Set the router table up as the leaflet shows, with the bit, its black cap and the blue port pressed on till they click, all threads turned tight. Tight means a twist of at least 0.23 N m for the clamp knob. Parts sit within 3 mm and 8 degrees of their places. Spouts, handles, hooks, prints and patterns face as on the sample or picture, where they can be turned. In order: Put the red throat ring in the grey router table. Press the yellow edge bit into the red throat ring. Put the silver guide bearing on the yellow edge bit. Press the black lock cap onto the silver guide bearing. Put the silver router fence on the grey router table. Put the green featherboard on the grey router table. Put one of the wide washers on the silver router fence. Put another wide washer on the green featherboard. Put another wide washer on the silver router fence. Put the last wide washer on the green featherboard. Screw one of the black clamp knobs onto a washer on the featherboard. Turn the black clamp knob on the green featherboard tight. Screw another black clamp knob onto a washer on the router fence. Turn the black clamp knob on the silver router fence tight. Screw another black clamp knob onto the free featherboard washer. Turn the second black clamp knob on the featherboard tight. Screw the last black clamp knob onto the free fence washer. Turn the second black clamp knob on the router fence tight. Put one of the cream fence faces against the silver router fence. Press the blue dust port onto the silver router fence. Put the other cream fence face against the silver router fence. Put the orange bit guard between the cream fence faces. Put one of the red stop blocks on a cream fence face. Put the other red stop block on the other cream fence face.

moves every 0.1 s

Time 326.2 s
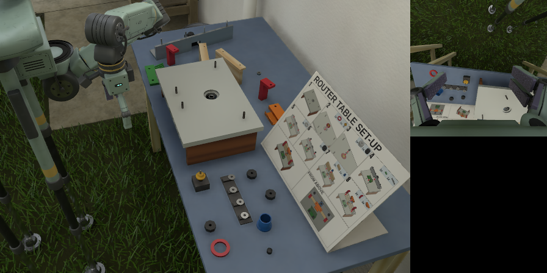C545 R444678453500600500458500591120e458653535

hold
B504499498
B514495494
B528489488
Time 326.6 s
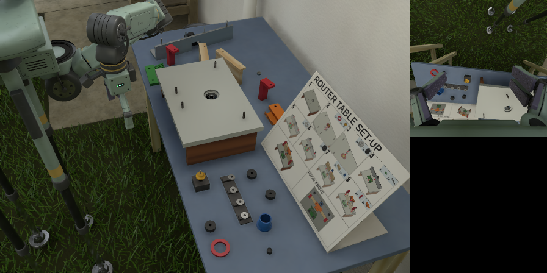C545 R447678452500600500459500591120e460653534

B541484483
B550481479
B555479477
B556478477
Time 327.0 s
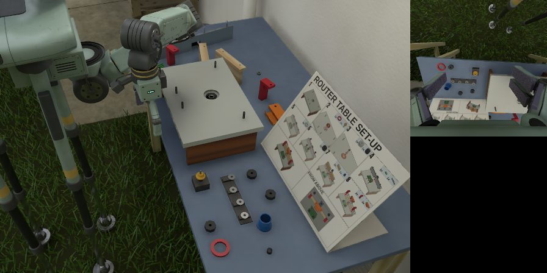C545 R468678446500600500465500594120e484653528

B553479478
B544483481
B533488485
B520493491
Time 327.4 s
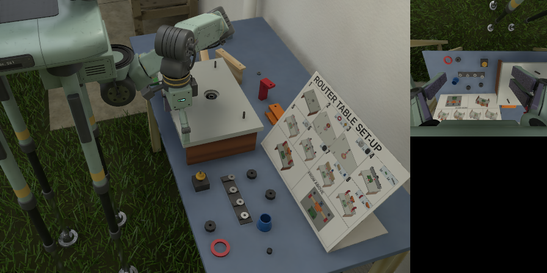C545 R485678440500600500470500595120e507653520

hold
hold
hold
hold
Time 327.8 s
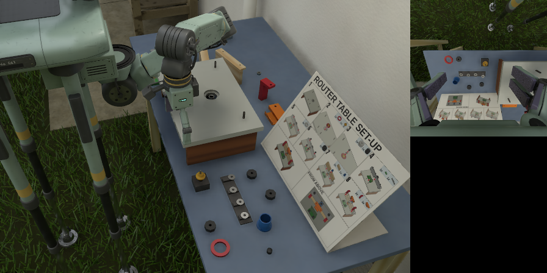C545 R485678440500600500470500595120e509653519

hold
hold
hold
R502504497500501500460
R504510494500503500460
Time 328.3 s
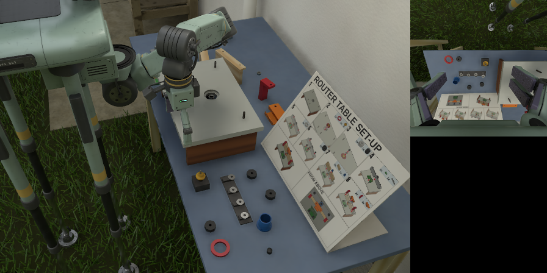C545 R485679439500600500471500596119e509653519

R508517489500506500460
R511524483500509500460
R514532478500512500462
R517538474500513500500
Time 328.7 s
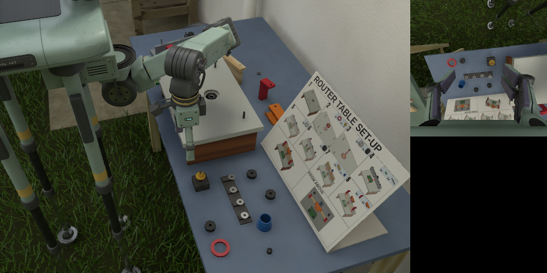C545 R489687434500600500481500598093e513659514

R519541473500514500500
R519542472499515500500
R519542472499515499500
R519542471499515499500e503511485
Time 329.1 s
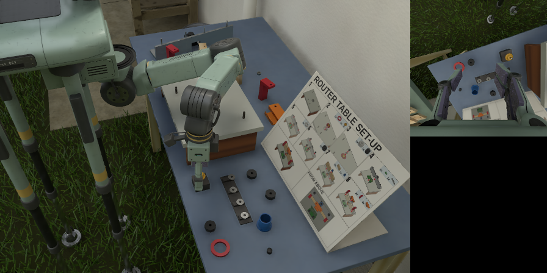C545 R497705422499600501502499600068e518671505

R519542472499515499500e501507484
R520542472499515499500
R519541472499514500500
R519540473499514500500
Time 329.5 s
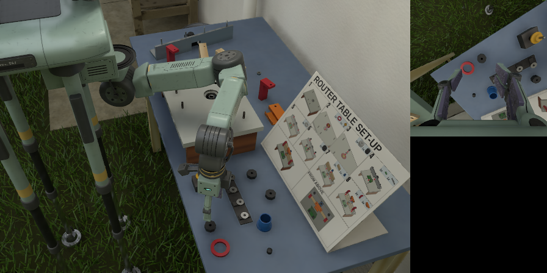C545 R506725409500600501526500597068e519677497

R517537475499513500500
R515532479499511499500
R512527483499508499500
R509524486500507499500
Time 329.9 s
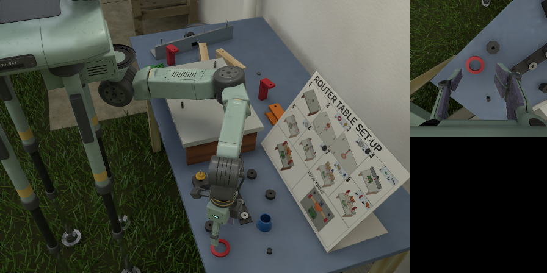C545 R512739400500600500542500591068e519685489

R506519491500504499500
R504515495499503500500
R502509498
R501504499
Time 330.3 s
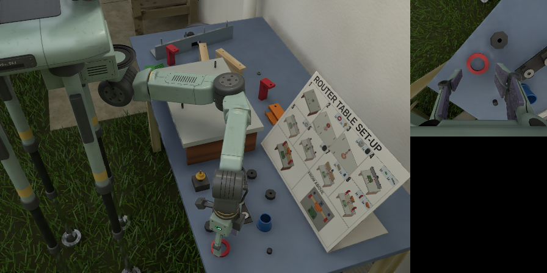C545 R514746397500600500546500589068e519689487

R500502499
hold
hold
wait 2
R498503501
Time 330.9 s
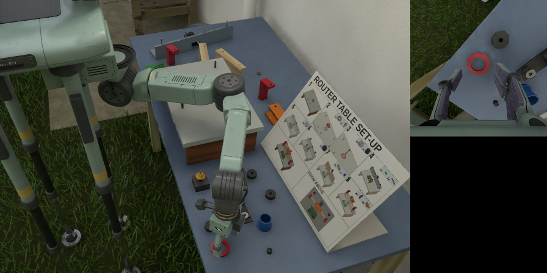C545 R514746397500600500546500589068e519689487

R496508502
R496512502
R496514502
R497512501
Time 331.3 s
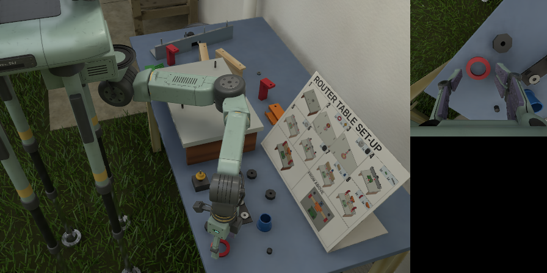C545 R513750397500600500546500589068e519691488

R498509500
R499506500
R500503500501500499500
hold
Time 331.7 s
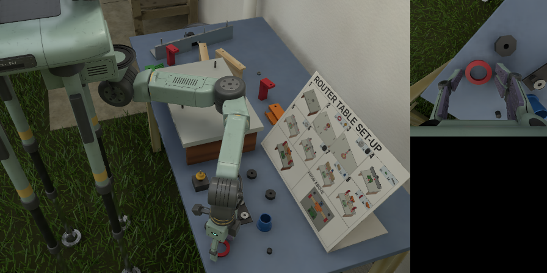C545 R512754397500600500546500589068e519692487

R500500500500500500500
hold
R500500500500500500481
hold
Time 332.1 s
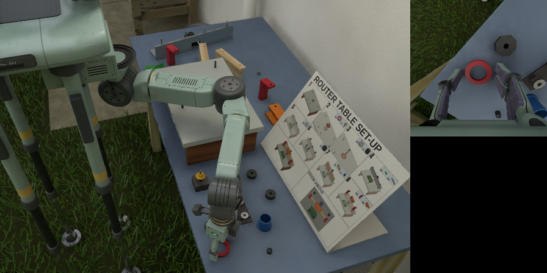C545 R512754397500600500546500589068e519692487

hold
hold
hold
hold
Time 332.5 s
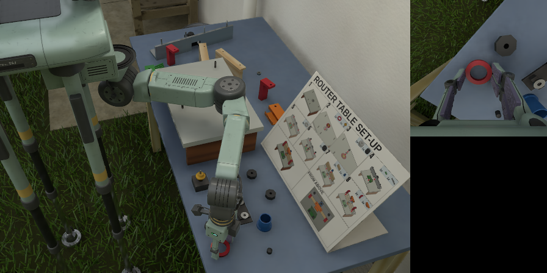C545 R512754397501600500546499589052e519692487

hold
R500500500500500500495
hold
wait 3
R500494500
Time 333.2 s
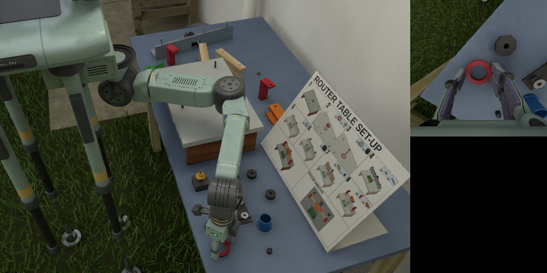C545 R512754397501600500546499589052e519692487

R500487501
R500476504
R500469510500498500500
R499468524500495501500
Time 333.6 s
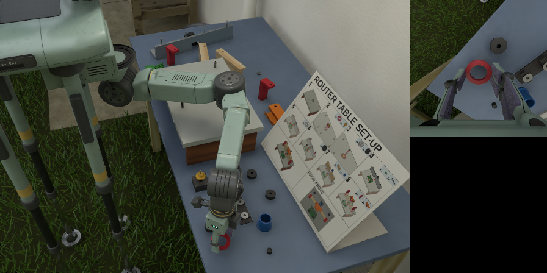C545 R512745399501600500545499589052e519687489

R498472539500492501500
R498476550500490500500
R497479552501490500500
R497481553501490501500
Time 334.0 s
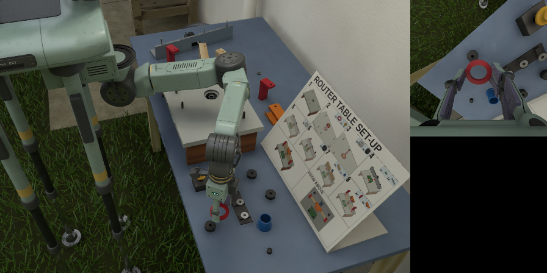C545 R511734418501600500533500594052e520681508

R498482553501490501500
R498482554501490501500e492494552
R497481555501489501500e489496552
R497482553500489501500
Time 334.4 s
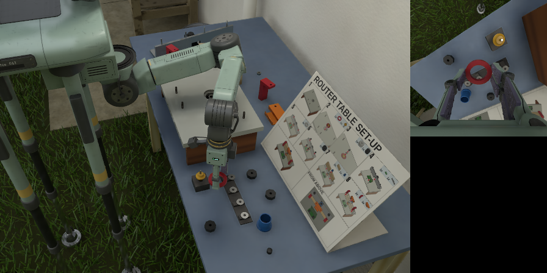C545 R510726441500600500519500598052e517678530

R498482553501490500500
R498483555501490500500e474486553
R498486555501489501500e467481554
R497491556501489501500e464489554
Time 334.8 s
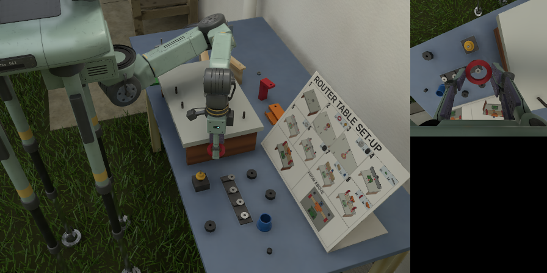C545 R509719464501600500503500600052e506673553

R497495555500489501500e464502550
R498498557500489501500e460506549
R498498557500489501500e450495547
R497498556501489500500e447494542
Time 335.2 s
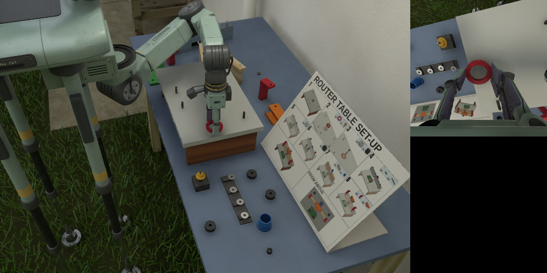C545 R508717488500600499488501599052e488674575

R497498557501489500500e446502539
R498498555500489500500e443497531
R498498555501489501500e442497528
R498498550501490500500e450501520
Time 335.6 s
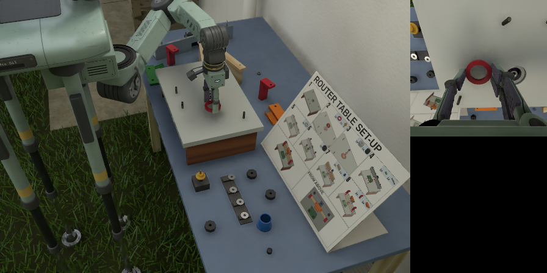C545 R507717509500600499473501596052e464673589

R499499546501491500500e450495515
R499501538501493500500e458492509
R498502532500494500500
R499505523500496500500
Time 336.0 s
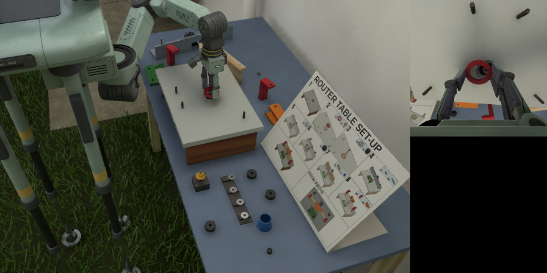C545 R506717528500600499461501592052e446673594

R500507516500497501500
R500506509501498500500
R500505504
hold
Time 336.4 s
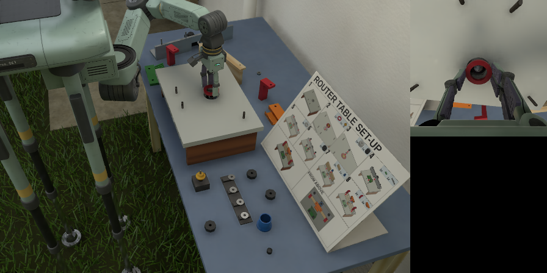C545 R506719533500600500458500591052e442675595

R500501500
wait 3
R500501500
R500502500
R501504500
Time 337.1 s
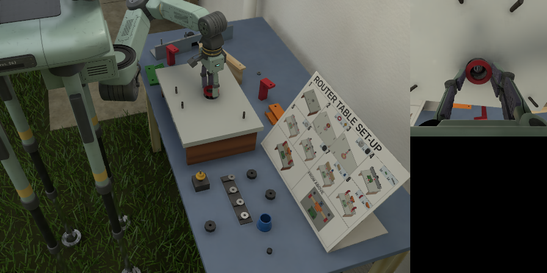C545 R506720533500600500458500591052e442676596

R501505500
R500505499
R500504499
R500504500
